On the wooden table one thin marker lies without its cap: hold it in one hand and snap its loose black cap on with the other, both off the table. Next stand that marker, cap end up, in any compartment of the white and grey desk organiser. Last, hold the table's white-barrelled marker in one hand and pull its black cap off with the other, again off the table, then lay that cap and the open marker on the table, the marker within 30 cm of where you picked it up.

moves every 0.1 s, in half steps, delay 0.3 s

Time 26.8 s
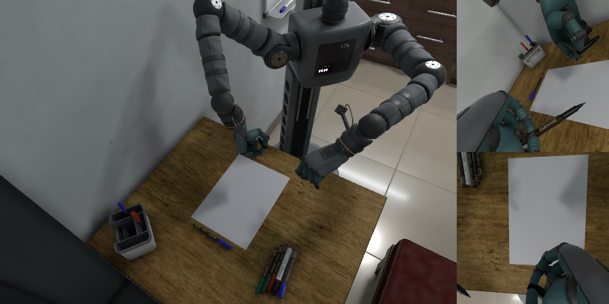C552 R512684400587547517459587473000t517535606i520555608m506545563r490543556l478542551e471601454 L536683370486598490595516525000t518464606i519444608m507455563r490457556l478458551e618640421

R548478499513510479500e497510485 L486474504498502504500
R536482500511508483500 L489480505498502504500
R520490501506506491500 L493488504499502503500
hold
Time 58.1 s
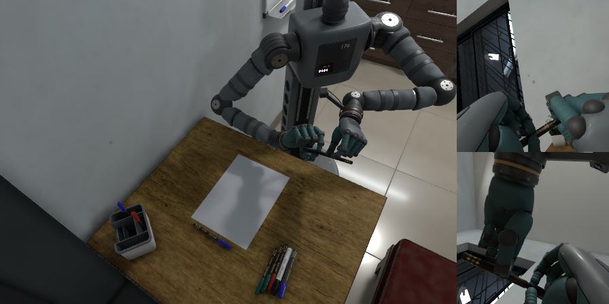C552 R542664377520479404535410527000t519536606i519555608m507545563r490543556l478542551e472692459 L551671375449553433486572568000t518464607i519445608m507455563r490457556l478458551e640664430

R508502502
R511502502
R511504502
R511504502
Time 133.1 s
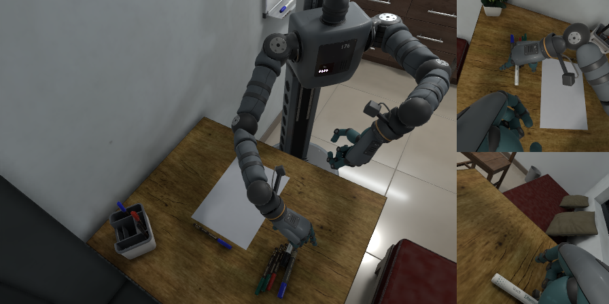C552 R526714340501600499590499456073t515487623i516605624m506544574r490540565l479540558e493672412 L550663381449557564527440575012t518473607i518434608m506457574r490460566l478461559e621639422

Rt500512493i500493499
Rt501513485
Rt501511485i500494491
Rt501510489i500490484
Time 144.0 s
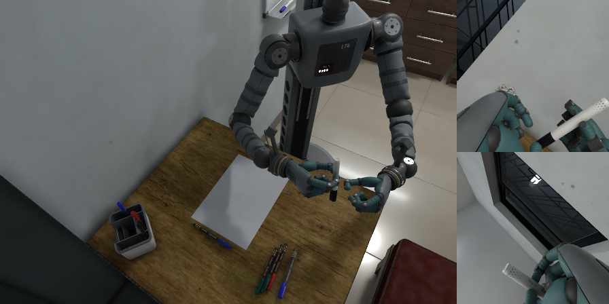C552 R552664358600493495493472404002t519534606i519558608m506545562r490543556l478542550e488700443 L557679353400505499501528596012t518473607i518434608m506457574r490460566l478461559e624692440

hold
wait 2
L493498504
L486498504
L481500503
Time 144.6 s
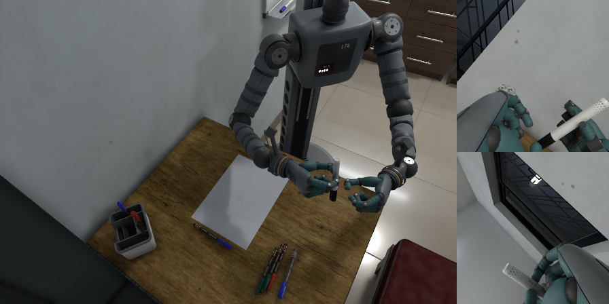C552 R552664358600493495493472404002t519534606i519558608m506545562r490543556l478542550e488700443 L557679353400506499501528596012t518473607i518434608m506457574r490460566l478461559e624691440

L479500504
L476500507
L477500506
L481498503502498499500
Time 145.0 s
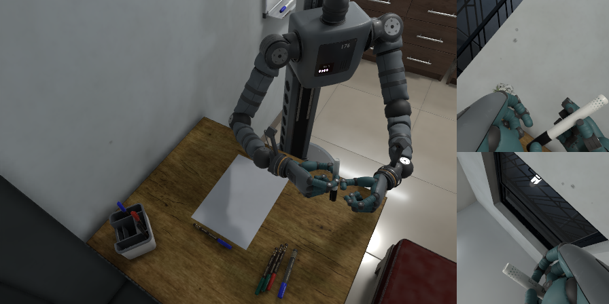C552 R552664358600493495493472404002t519534606i519558608m506545562r490543556l478542550e488700443 L552679354400505499501528596012t518473607i518434608m506457574r490460566l478461559e622692439

L485498503
L492498506
hold
hold
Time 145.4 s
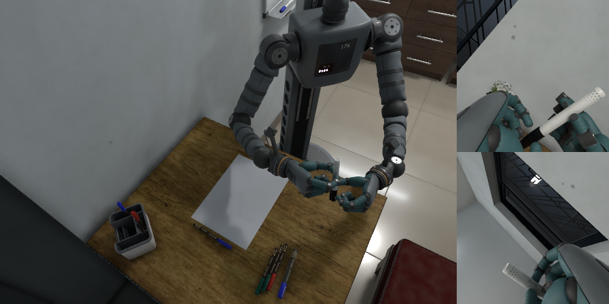C552 R552664358600493495493472404002t519534606i519558608m506545562r490543556l478542550e488700443 L548679354400506499500528596012t518473607i518434608m506457574r490460566l478461559e620692439

hold
Rt502513494i503487492m500500501l500500501 Lt500495500i500505500
Rt502516491i503484489
Rt502517491 Li500506500
Rt502518491i504483489 Li501506500
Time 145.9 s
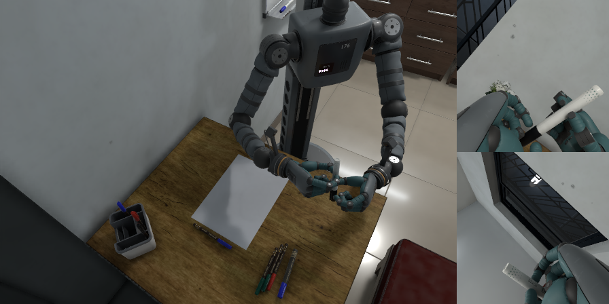C552 R552664358600493495493472404002t519534606i519558608m506545562r490543556l478542550e488700443 L548679354400506499500528596012t518473607i518434608m506457574r490460566l478461559e619692439

Rm500500499 Li501506500
Lt500502499i500501499
Lt501495497i501506496m500499499r500500499l501500499
Lt501488493i502512492m500500497r500500497l501500497
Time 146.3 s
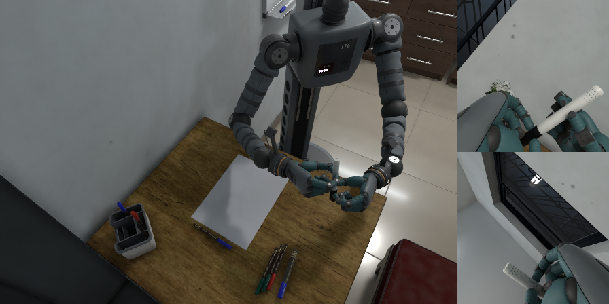C552 R552664358600493495493472404001t519535606i518558607m506545563r490543556l478542551e488700443 L548679354400506499500528596004t518468607i518440609m506457574r490460566l478461559e619692439

Lt502483491i504516490
Lm500500497r500500497
Lt502483492i504517490m500500497r500500497l501500498
Lm500500497l501500498
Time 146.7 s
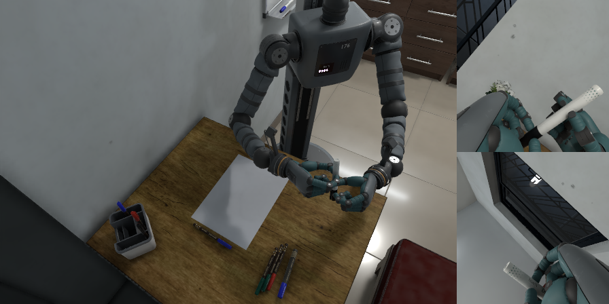C552 R552664358600493495493472404001t519535606i518558608m506545562r490543556l478542551e488700443 L548679354400506499500527596002t518467605i518442607m506457572r490460564l479461558e619692439

Lm500500497r500500497l500500498
Lt502483491m500500497r500500497l500500498
hold
Lm500500497r500499497l500499498
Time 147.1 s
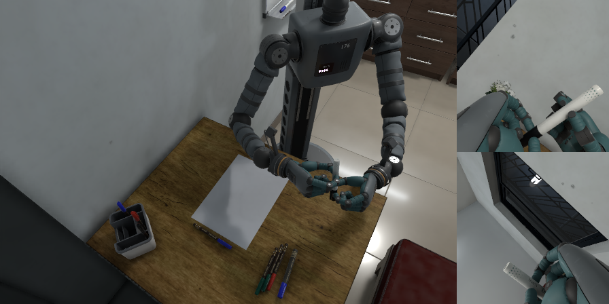C552 R552664358600493495493472404001t519535606i518558608m506545562r490543556l478542551e488700443 L548679354400506499500528596001t518466606i518442608m506457568r490460561l479461555e619692439

hold
R504500502
Lm500499498r499499499l500499499
hold
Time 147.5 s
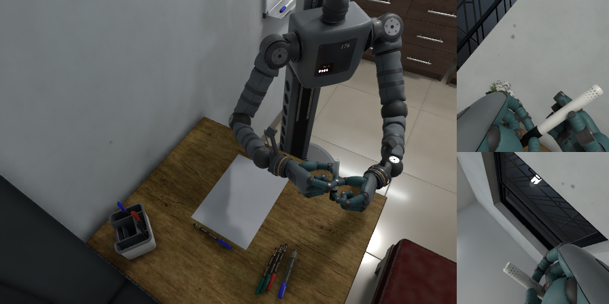C552 R552664358600493495493472404001t519535606i518558608m506545562r490543556l478542551e488700443 L548679354400506499500528596001t518466606i518442608m506457565r491460558l479460553e619692439

hold
R501496502 L501498502m500499500r500498499l500499499
R502494503 L501502502
R501494504 L503504501
R501492504 L503506501
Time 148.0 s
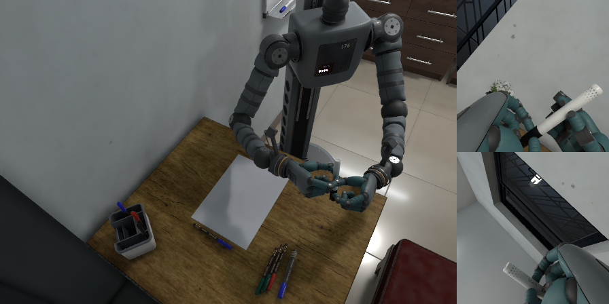C552 R552664358600493495493472404001t519535606i518558608m506545562r490543556l478542551e488700442 L548679354400506499500527596002t518466606i518442608m506456563r490459557l478459552e619692439

R502488506 L503508501
R502486506 L503512501
R502486506
R502486506 L506514501
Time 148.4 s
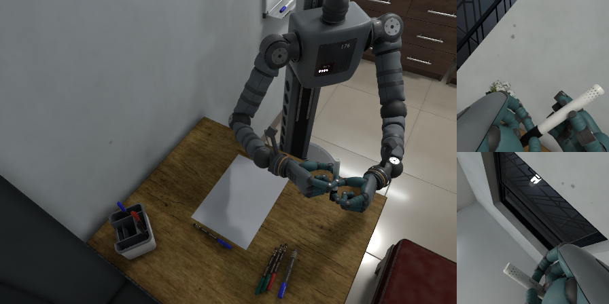C552 R552663358600493495493472404001t518535606i518558608m506545562r490543556l478542551e488699442 L548679354400505499501528596002t519466606i518442608m506455563r490457556l478458551e618692439

R502486506497500499500 L506516501
R501486504
hold
L501498502
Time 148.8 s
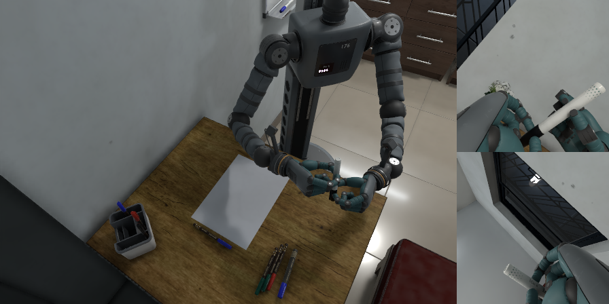C552 R552662358600493495493472404001t518535606i518558608m506545562r490543556l478542551e487699442 L548681353400506499500528596002t519466606i518442608m506455563r490457556l478458551e618692439

R502500503
hold
R501498504t502516492 Lt500485492
R501494504t502515493i504484490 L501502502t500486493i504516490
